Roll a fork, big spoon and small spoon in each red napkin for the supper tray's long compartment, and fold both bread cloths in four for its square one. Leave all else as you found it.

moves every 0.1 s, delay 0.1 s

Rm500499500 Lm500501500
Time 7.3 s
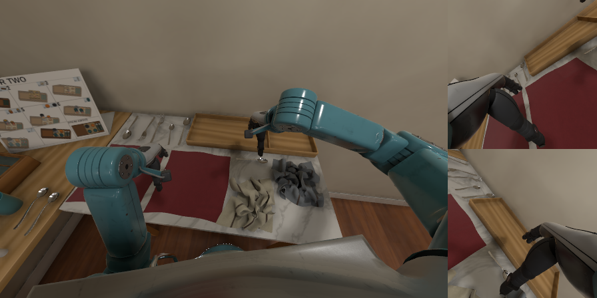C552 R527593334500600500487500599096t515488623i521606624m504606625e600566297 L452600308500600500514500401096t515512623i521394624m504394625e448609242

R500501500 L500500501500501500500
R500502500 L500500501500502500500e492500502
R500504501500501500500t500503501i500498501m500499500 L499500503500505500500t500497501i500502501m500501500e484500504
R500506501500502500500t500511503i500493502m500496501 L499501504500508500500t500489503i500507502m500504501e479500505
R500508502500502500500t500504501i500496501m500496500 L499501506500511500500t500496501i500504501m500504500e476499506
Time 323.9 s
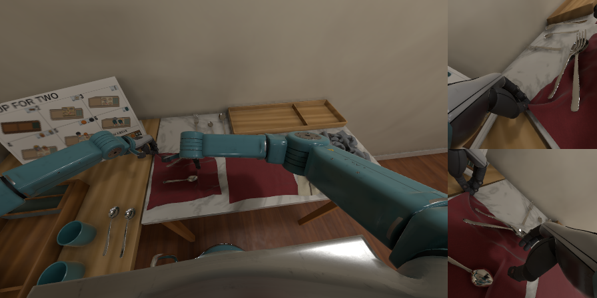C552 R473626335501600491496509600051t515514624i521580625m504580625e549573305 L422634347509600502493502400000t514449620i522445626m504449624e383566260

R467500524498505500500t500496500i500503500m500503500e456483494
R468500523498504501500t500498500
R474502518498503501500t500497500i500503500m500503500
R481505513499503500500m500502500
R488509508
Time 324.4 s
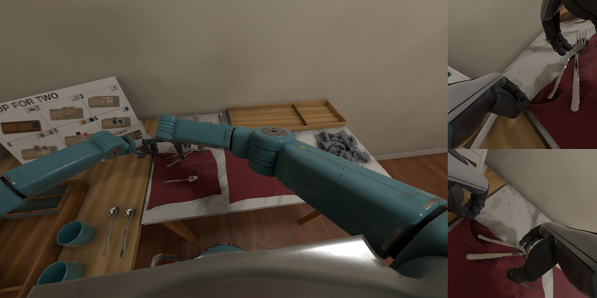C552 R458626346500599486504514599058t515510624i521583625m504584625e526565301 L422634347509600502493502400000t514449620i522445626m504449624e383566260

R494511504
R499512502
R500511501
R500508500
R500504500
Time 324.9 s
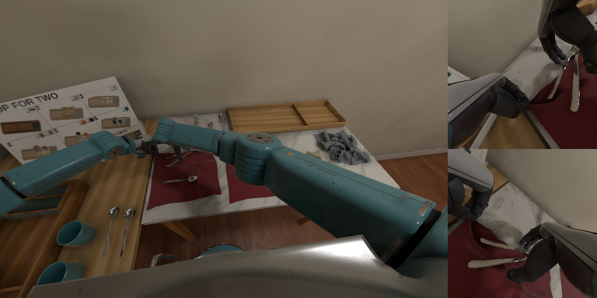C552 R455632347500599486505514599060t515509624i521584625m504584625e518564296 L422634347509600502493502400000t514449620i522445626m504449624e383566260

R500502500
hold
hold
hold
R501500499
R501500497
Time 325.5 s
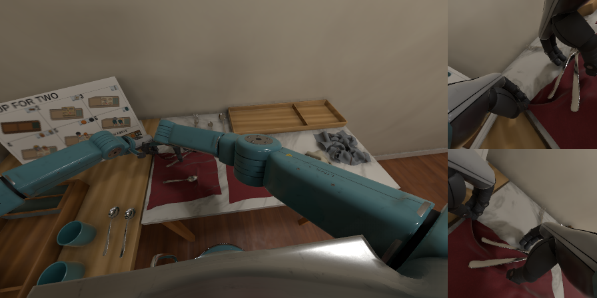C552 R455632347500599486505514599060t515509624i521584625m504584625e518565295 L422634347509600502493502400000t514449620i522445626m504449624e383566260

R501500495
R501500494500499500500
R502500493
R502500493500499500500
R501500493499498500500
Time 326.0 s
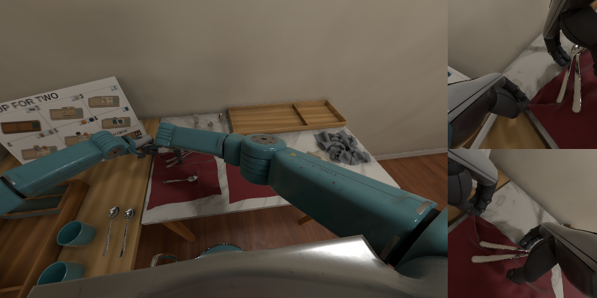C552 R456632344500599487504513599060t515509624i521584625m504585625e521566297 L422634347509600502493502400000t514449620i522445626m504449624e383566260

R501500493
R501500493500499500500
R502500493500499500500
R502500494500499500500
R501500494500499500500
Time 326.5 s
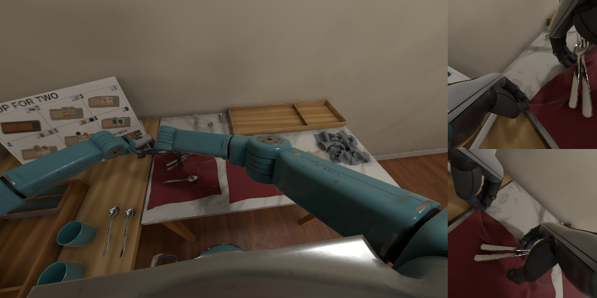C552 R457632341500599486502514599060t515509624i521584625m504585625e525568298 L422634347509600502493502400000t514449620i522445626m504449624e383566260

R501500495500499500500
R501500496
hold
R500500499
hold
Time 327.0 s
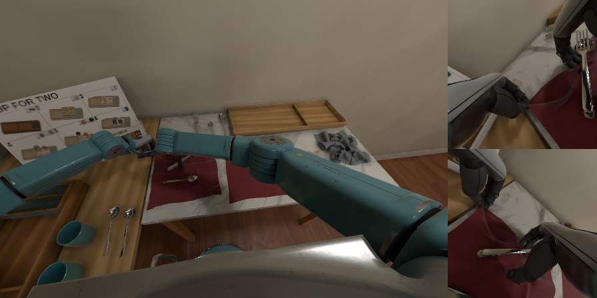C552 R457632339500599486500514599060t515509624i521584625m504585625e527569299 L422634347509600502493502400000t514449620i522445626m504449624e383566260

hold
hold
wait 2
R500499501 Lt502500500i498509497m500501500
R499499502t500501500i500499500m500499500 Lt501507502i499503498m500497500
R499498502 Lt501516504i499497499m500492501
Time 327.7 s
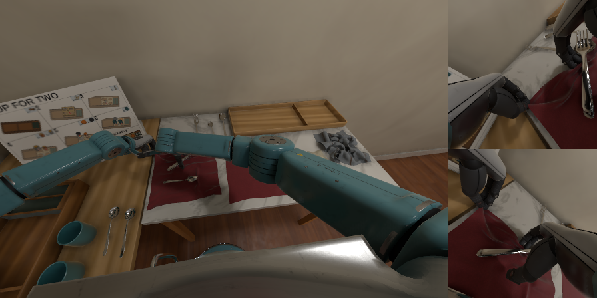C552 R457632339500599486501514599060t515509624i521584625m504585625e527569299 L422634347509600502493502400000t514450621i522445626m504449624e383566260

R500498502 Lt501514504i500499499m500495501
R500497502 L500499500t500516503i500493500m500491501
R501495502t500501500 L500497500t500506501i500497501m500497501
R501490501m500499500 L499494500t500507500i500493500m500493500
R503486501m500500501e507492508 L498492499t500501500i500498500m500498500
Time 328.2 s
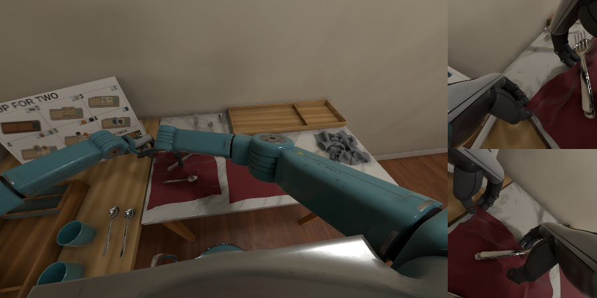C552 R457630340500599486501514599058t515510624i521583625m504584625e526568299 L422633347509600502493502400013t515467625i521440626m504440625e383566260

R506483499500499500500i500499500m500499500e512493510 L500490499500501500500t500505500i500494500m500494500
R511484496501498500500t500501500e519497510 L503489500t500502500i500498500m500498500
R518486491502497501500i500499500e529502511 L506490499500502501500t500504500i500496500m500496500
R526490486503496502500t500501500e538505511 L510491498500504501500
R532494481503494502500i500499500m500499500e545507510 L515493498500505501500
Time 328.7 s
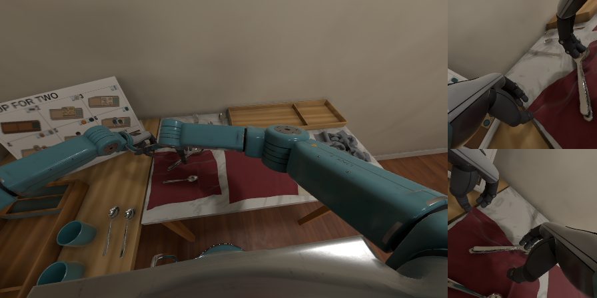C552 R465622337499599490496510599057t515511624i521583625m504583625e539567305 L424627347508600502489503401024t515473625i521434625m504433625e381564260

R536497479504493502500m500499500e547507507 L517493499500505501500
R538498477504493502500 L518494498500506501500
R538497477504493502500 L519494498500506501500m500501500
R537498477503493501500 L520495498500506501500
R536499479503494501500t500501500i500499500 L522496499500507502500t500499500i500501500
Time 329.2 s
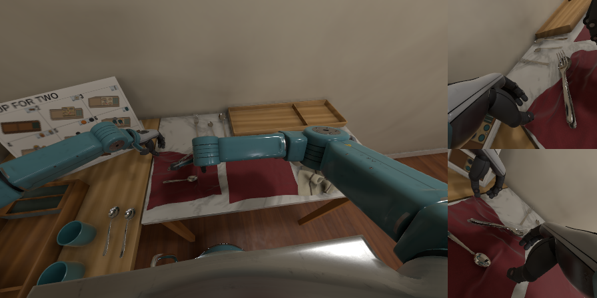C552 R482620327496600497484502599056t515511624i521582625m504582625e560570307 L432624346506600501480502402025t515473625i521433625m504433625e383563262

R532501480502494501500e538499495 L527499499500508502500
R529502481501495502500e535498494 L532502498500508502500i500499500
R527503482500495502500 L536504498500508502500i500501500
R525504483499495501500 L537506498500508502500t500499500i500501500
R522504485500496501500 L535506498500508502500m500501500
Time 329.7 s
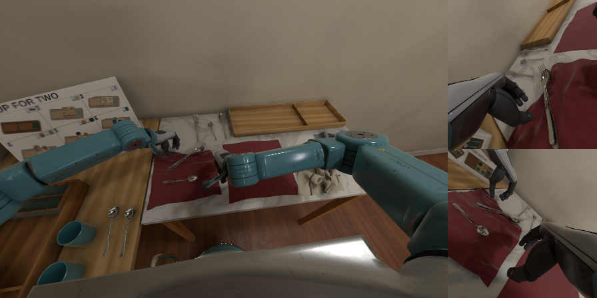C552 R500621316492600499473499596054t515512624i521581625m504582625e583571303 L450625345502600500465501406023t515472625i521434625m504434625e390566270

R518503487500496501500 L530505499500507502500
R513502491 L521503499500505501500
R508502495 L513502499e506500506
R504501497500499500500 L506501500500501500500
L502500500
